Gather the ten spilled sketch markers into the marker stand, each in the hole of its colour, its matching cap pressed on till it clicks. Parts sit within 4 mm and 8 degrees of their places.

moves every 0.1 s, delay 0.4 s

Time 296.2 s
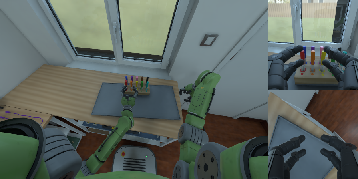C553 R598654345501598521544519412034t519475647i518525647m482525647r482475647e565620268 L492639352506500600600500494045t518530646i518470647m482470646r482531647e440647230

hold
hold
hold
hold
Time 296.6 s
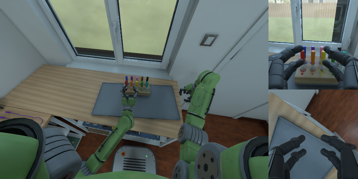C553 R599654345501598521544519412034t519475647i518525647m482525647r482475647e565620268 L492639352506500600600500494045t518530646i518470647m482470646r482531647e440647230

done
